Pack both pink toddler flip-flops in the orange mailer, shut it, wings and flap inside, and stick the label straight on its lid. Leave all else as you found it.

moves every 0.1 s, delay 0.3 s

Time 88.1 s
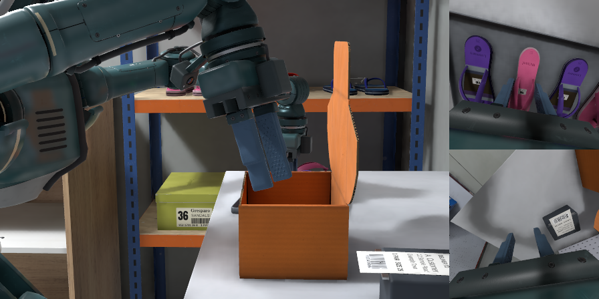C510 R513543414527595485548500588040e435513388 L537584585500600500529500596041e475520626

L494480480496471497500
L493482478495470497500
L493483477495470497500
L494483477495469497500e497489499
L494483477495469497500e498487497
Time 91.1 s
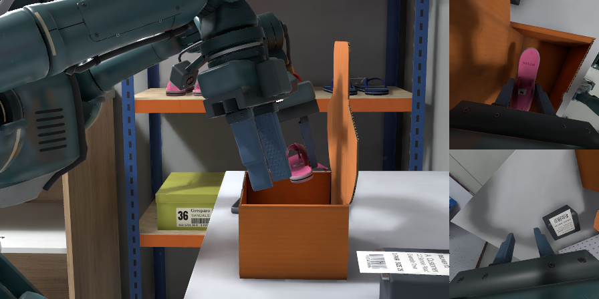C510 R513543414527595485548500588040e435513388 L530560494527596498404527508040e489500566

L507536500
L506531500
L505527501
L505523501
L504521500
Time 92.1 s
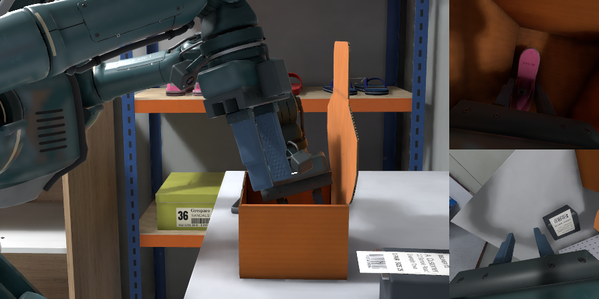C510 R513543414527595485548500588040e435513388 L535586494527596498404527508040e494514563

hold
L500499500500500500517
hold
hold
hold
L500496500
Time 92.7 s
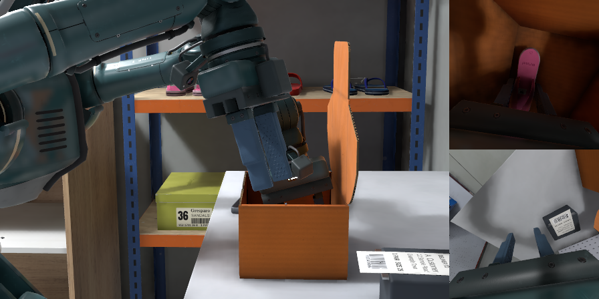C510 R513543414527595485548500588040e435513388 L535586494527596497404527508051e494515563

L499487500e498490500
L497475501
L494463502500500501500
L490454505501500506500
L486448509501500513500
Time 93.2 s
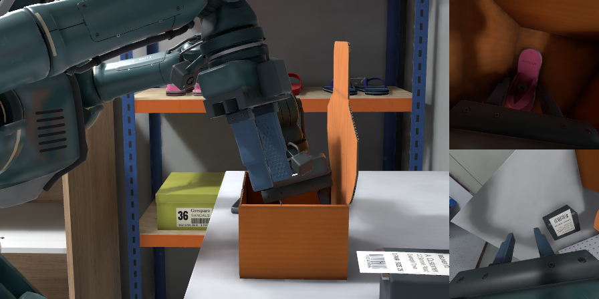C510 R514543414527595485548500588040e435513388 L535583494527596497404527508057e493511563

L485451517501503515500e494482512
L488461529502509512500
L494475542502517506500
L499488554501524500500
L502497561501528496500
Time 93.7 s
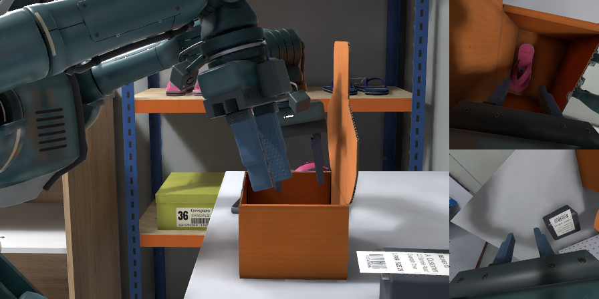C510 R513543414527595485548500588040e435513388 L529559499512599498401512512057e490502570

L503500564501530495500e486503564
L504501564501530495500
L504502563501528496500
L505505562502526498500
L506508563503525500500e479515542
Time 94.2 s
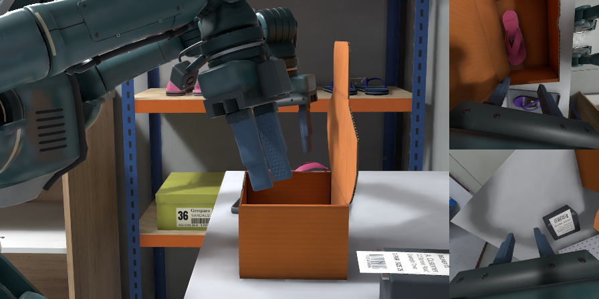C510 R513543414527595485548500588040e435513388 L530554532515599494420515559057e485503601

L506511562503523502500e480515535
L506511562503522503500e480513530
L507512564504522503500e481513526
L507511563504522502500e483513522
L507512563504522502500e484512519
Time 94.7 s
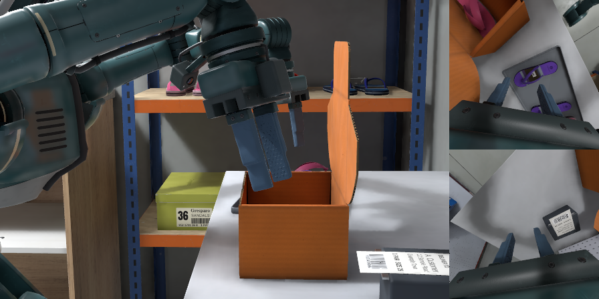C510 R513543414527595485548500588040e435513388 L533558561513599492450514585057e475511623

L507512563503522503500e486510515
L507512563504522503500e489509511
L507512563504522502500e491508509
L507511564504522502500
L507511564504522502500
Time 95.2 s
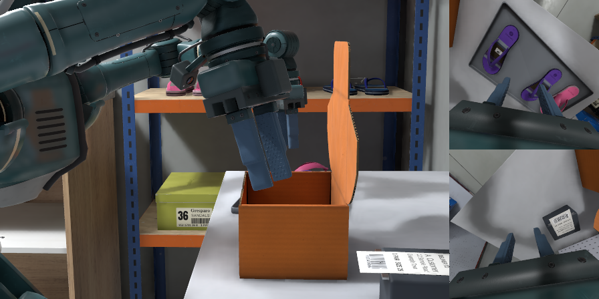C510 R513543414527595485548500588040e435513388 L537564594505600494486507599057e467517632

L506510556503520502500
L505508544503516501500
L504504527502510500500
L502501512
L501500502501501500500
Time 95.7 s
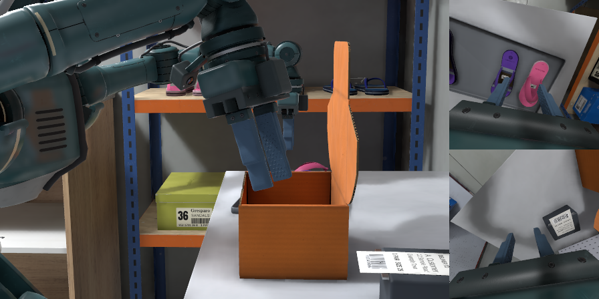C510 R514543414527595485548500588040e435513388 L541569625500600498522502597057e466520634

hold
hold
L500500500
hold
hold
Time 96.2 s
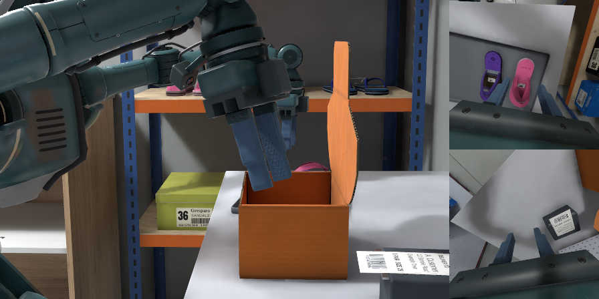C510 R513543414527595485548500588040e435513388 L542570630500600500528500596057e467521633

L503507499500500500511
L505515499500499500500
L508525498500498500500e507505495
L510529497500497500500
L509530497
L508528498
L506521499
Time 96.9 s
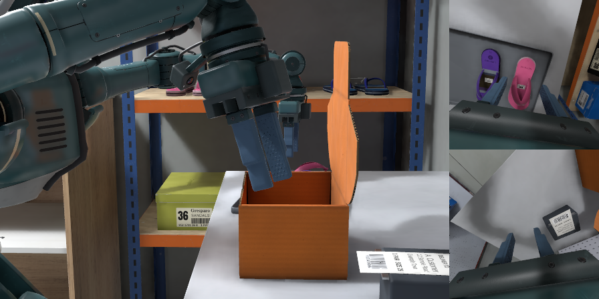C510 R513543414527595485548500588040e435513388 L544577629500600500526500596068e470523631

L504515499
L502507499
hold
L500500500
hold
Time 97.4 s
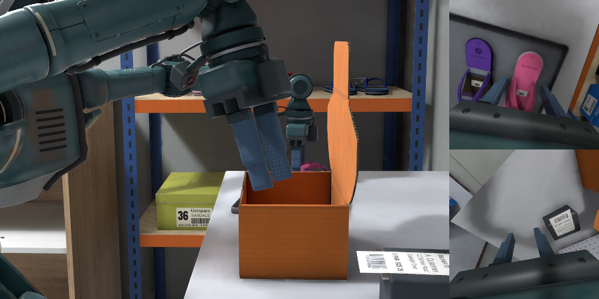C510 R513543414527595485548500588040e435513388 L547589628500600500525500597068e473527629

hold
hold
L500500500500500500470
hold
hold
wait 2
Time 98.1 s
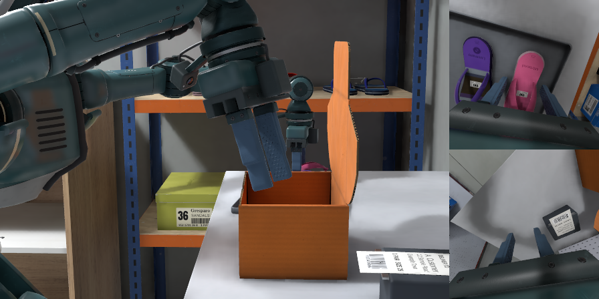C510 R513543414527595485548500588040e435513388 L548589628500600500525500597056e473527629

hold
L500496500
L500488500
L500477498
L499468495500500500496
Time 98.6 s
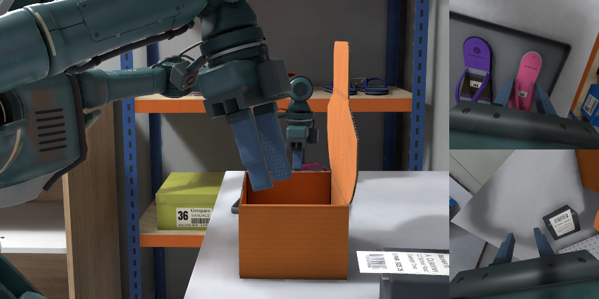C510 R513543414527595485548500588040e435513388 L548589628500600500525500597041e473527629

L495467485500505501500
L489471471499513502500e494485503
L484476458498520502500e494487504
L481480450497524503500e495490502
L479482444497525504500e498492499
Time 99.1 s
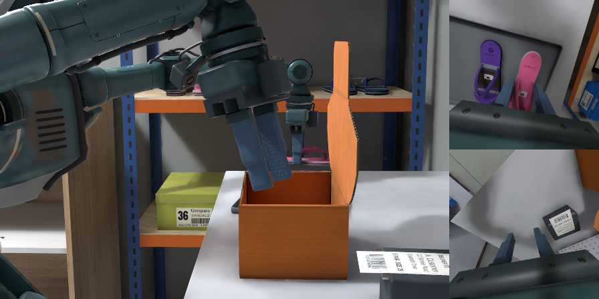C510 R514543414527595485548500588040e435513388 L545574622499600500533501594040e471521630

L478483442497525504500e504492495
L478483442497526504500e505491493
L479483444497525503500
L480483444497525503500
L481484443497525504500
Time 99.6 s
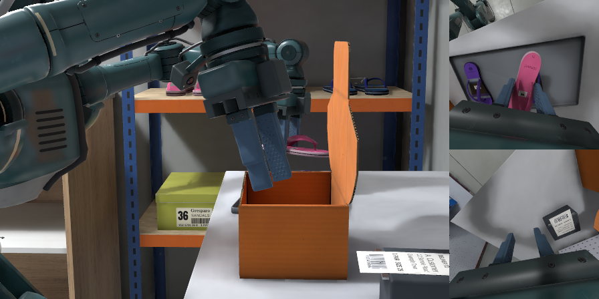C510 R513543414527595485548500588040e435513388 L534565594493600498570507571040e471516629

L485487442498524504500
L489491440498522503500e522491470
L493494439498521503500e523490464
L495495439498521503500e523493460
L495495439497521502500e522496458
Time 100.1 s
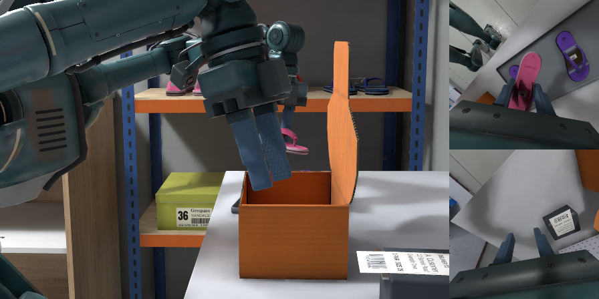C510 R513543414527595485548500588040e435513388 L525558568487599498591513538040e479512618

L495496438497521502500e520496454
L495497438498518502500
L496498439499513501500
L496500439499507500500
L496501439499503500500e507499446
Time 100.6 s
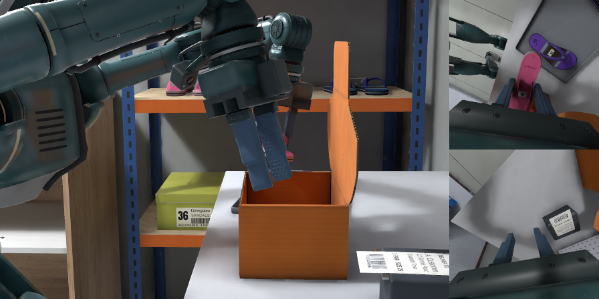C510 R513543414527595485548500588040e435513388 L522555536482598501598518501040e490510594

L496502445e503499450
L497501457e501500459
L498501473e500502475
L500501488e499500490
hold
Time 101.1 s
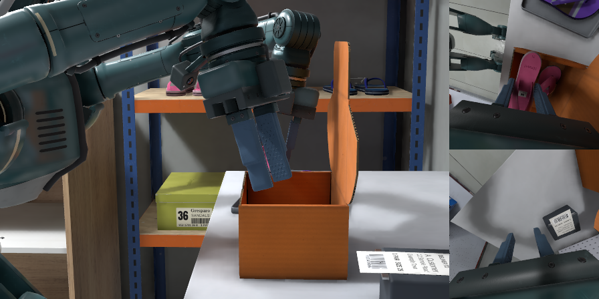C510 R513543414527595485548500588040e435513388 L519556504481598502598520492040e493510568

hold
hold
hold
L500507500
L500516500
L500527501
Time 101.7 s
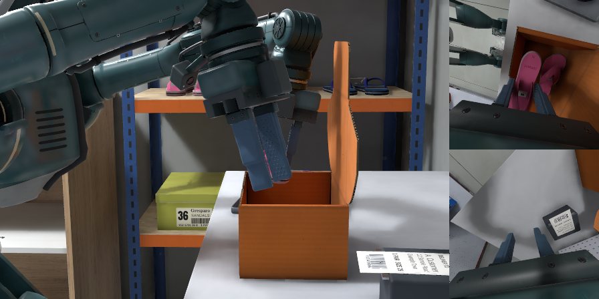C510 R513543414527595485548500588040e435513388 L519556501481598501598519492040e493510566

L501532501
L501536500
L501535500
L500532500e502512501
L500527500
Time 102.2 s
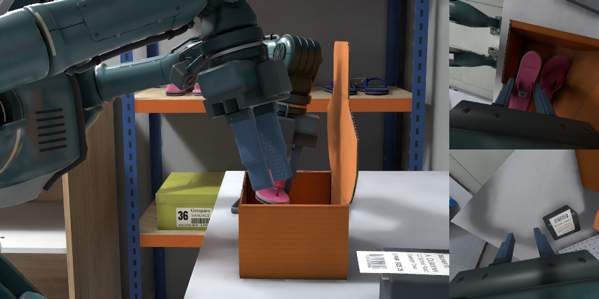C510 R513543414527595485548500588040e435513388 L519569501481598502598519492040e495517567

L500523499
L501521500
L501517500
L501512500
L500507500
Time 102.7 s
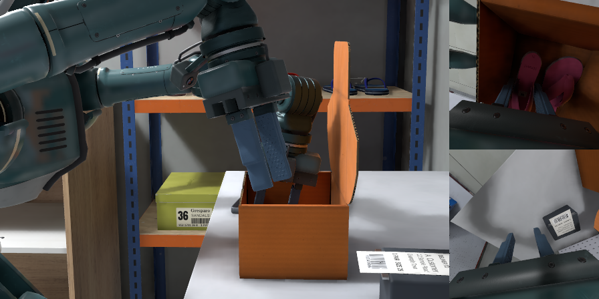C510 R513543414527595485548500588040e435513388 L520584501481598502598519492040e496523567

hold
hold
hold
L500499500500500500517
hold
hold
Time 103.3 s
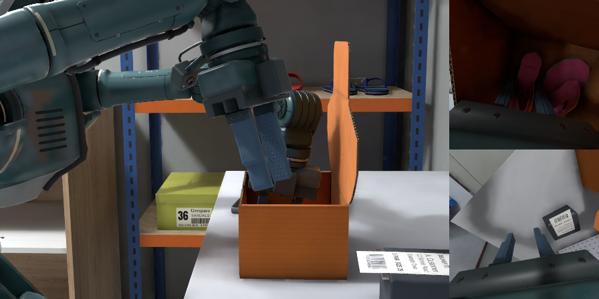C510 R513543414527595485548500588040e435513388 L520587501481598501598519492040e496525567

hold
R502498504501503501500 L500496500
R504495512504507503500 L501489500
R508490523509514505500e520486513 L502477500
R512486532513520507500e527482519 L502467501
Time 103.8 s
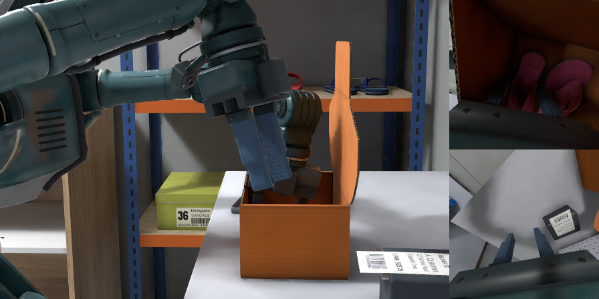C510 R514543415526595485549500587040e436513389 L520586501481598502598519492057e496525567

R514483537515524508500e530482523 L502458503500500497500
R515482540516525509500 L502451506499500493500
R515482540516525509500 L502449511498500490500e493467520
R516482541516525508500 L504449518495500490500e493470528
R518483540516526508500 L506454525490499494500e492479540
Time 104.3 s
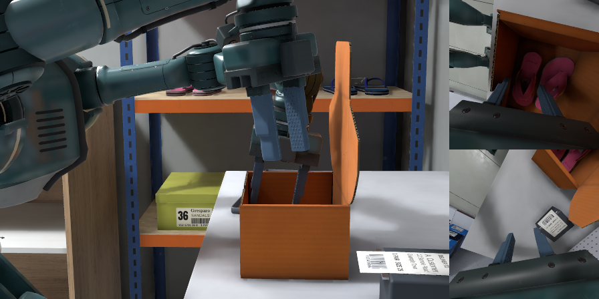C510 R521535433510599503580490559040e449505398 L521565503487599500599513492057e494516569

R520484536516525509500 L508461533483499499500
R526489529516525509500 L509464538479500502500
R534496518516525508500 L509466541477500503500
R537501508514523507500 L511467541477500503500
R532503503511518506500 L515470541477499503500
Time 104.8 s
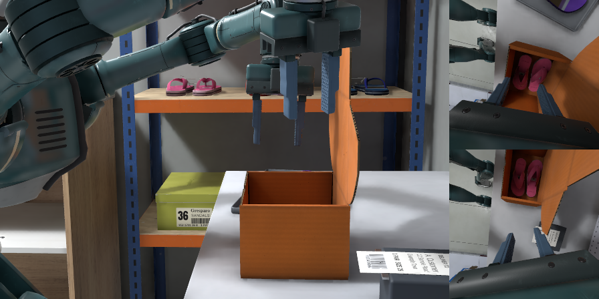C510 R532527451502596529599493515040e462501411 L524543519493597475599504491057e490508592

R521503501507511503500 L521478540479499502500e487512532
R510502499503505501500 L530488539483499500500
L537496537486499498500
L542502535487499498500
L539504531489499498500
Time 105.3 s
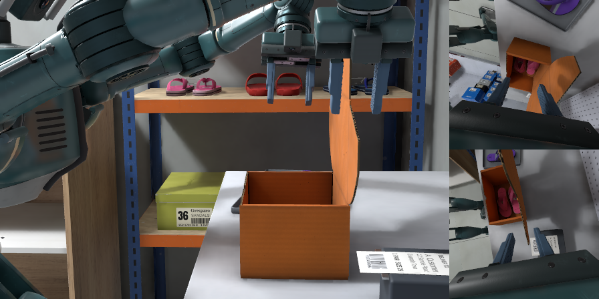C510 R543528452503591542600500492040e471504421 L534532537491582444599504490057e484515611

L532503525491499498500
L520502515495499499500
L509501506
hold
hold
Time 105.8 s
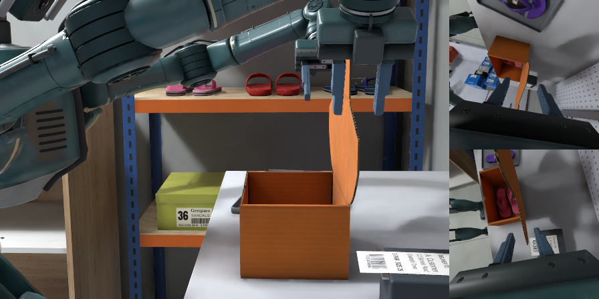C510 R543528452503591542600500492040e471504421 L551533552494571430600500491057e487520609

L500500500
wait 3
R500505503500500500484 L499504496499500500467
R500510505 L499508492
R501516508 L498513488500500500500
R501520509 L498516484
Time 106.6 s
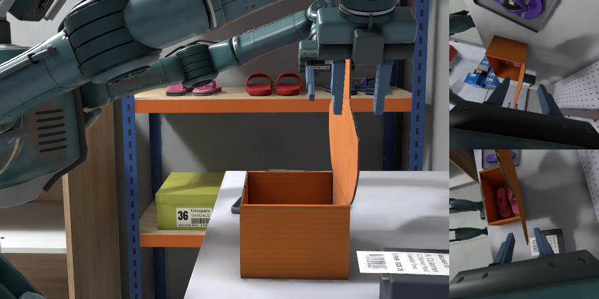C510 R543528452503591542600500492040e471504421 L552533552494571430600500492057e487520609

R500522510 L498517483e500507501
R500521509 L499516484e502504499
R500516508 L499512488
R500511505 L499509491
R500506503 L500505495
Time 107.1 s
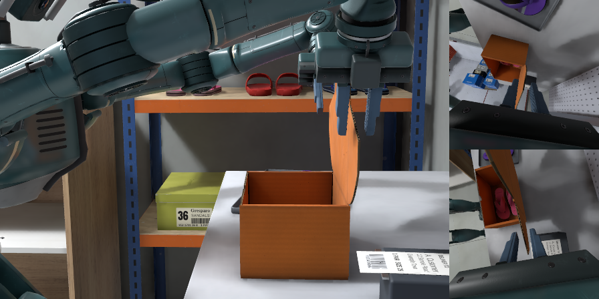C510 R544538456503591542600500492024e471509418 L551540544494571430600500492024e487523609

hold
L500500500
hold
hold
hold
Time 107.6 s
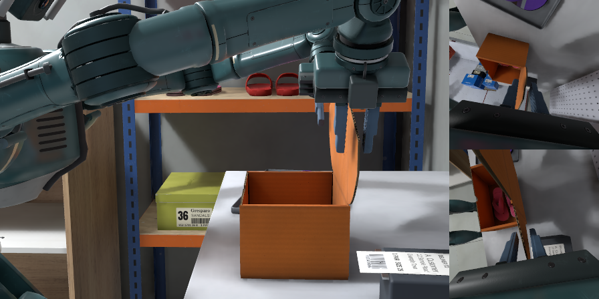C510 R544542458503591542600500492024e471510417 L551544541494571429600500492024e487524609

R500500500500500500476 L500500500500500500476
hold
hold
hold
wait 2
R499500500500503500500 L498500500500497500500
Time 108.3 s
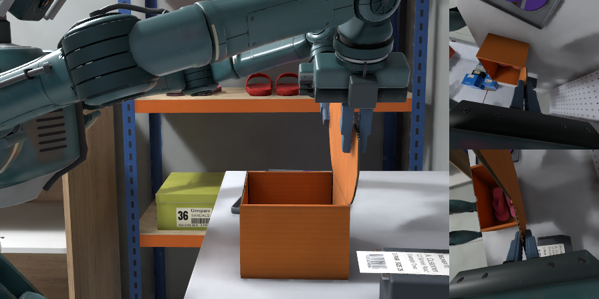C510 R544542458503591542600500492003e471510417 L551544541494571429600500492002e487525609

R497500500500508500500 L495500500500491500500
R494500501500516500500 L490500500500484500500
R491500502500523500500 L486500499500478500500
R490500504500526500500e479492479 L483500497500474500500
R490501505500528500500 L482500496500472500500
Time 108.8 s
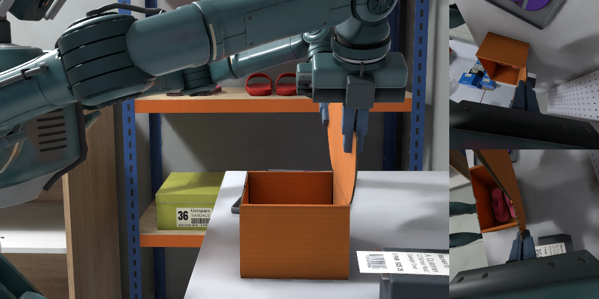C510 R543542458507591542599500484002e468510413 L549543541500571429600500500002e484525615

R490501506500528501500 L482500494500472501500
R490501506500528501500 L483500492501473501500e485486513
R491501506500528500500 L484501490501473501500e491483506
R492501507500529500500 L484501488500472500500e497482499
R492501508500528499500 L486502487500472500500e504483492
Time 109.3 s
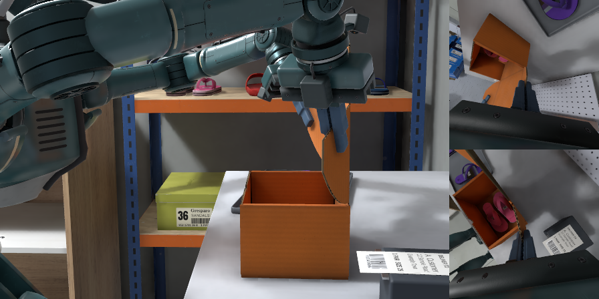C510 R538542461526590534580499441002e458506405 L541543539533570437589499546002e473522628

R493501509500529499500 L487502486500472500500
R493502510501528498500 L489503486500473499500
R494502510501528497500e499482510 L490503485500472498500
R494503511501528496500 L491504484499472497500
R494503511502529495500 L492505483498472496500
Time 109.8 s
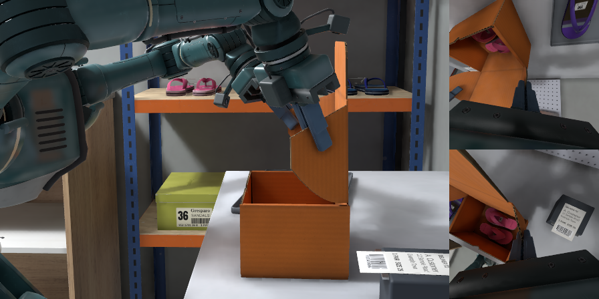C510 R534542465543589515537498407002e455499406 L532544532563568463552498586002e475514624

R495504510502527494500 L493505484498474495500
R496504508503523494500 L494505487498477495500e519490455
R494506506502517490500 L494509491497483491500e514496464
R489511503500509482500 L491515497498491483500e511505477
R486515501499503477500 L489520502499497478500e510513483
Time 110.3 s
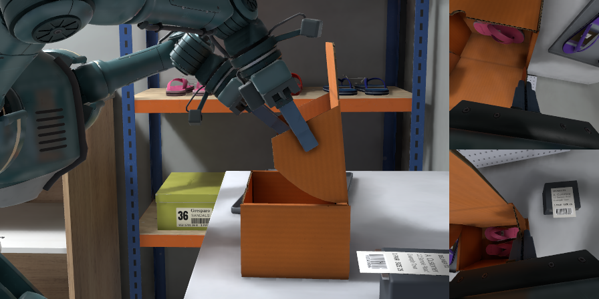C510 R531543471554584495491500400002e456491413 L528546524580560494507501600002e487508602

R485517499498501475500 L489522503499499476500e510517479
R487517498498499478500 L492521503500501478500e510517482
R491514497497496483500 L495516505502503483500e506512489
R494509497496495489500 L497511506503504489500e502506496
hold
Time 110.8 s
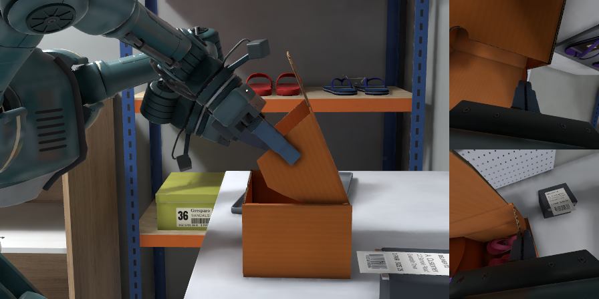C510 R525549472579561490485503401002e455492411 L523554523595530496502504600002e492514592

R499502499
hold
hold
R499501499500500500540 L501500502501500500500
R498500499500500500540 L501500503502501500500
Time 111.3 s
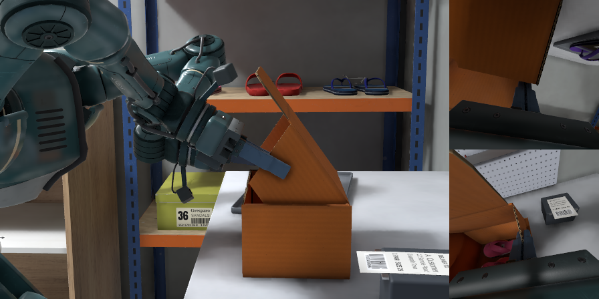C510 R523552472587549492491501400002e456494410 L522558524598516492508501600002e492515591

R497498500501500500540 L500500502502501500500
R495496501501501500540 L500500500501501500500
R486488501500500500540
R477480501499499501540e483487495
R480477498497493503540e472489484
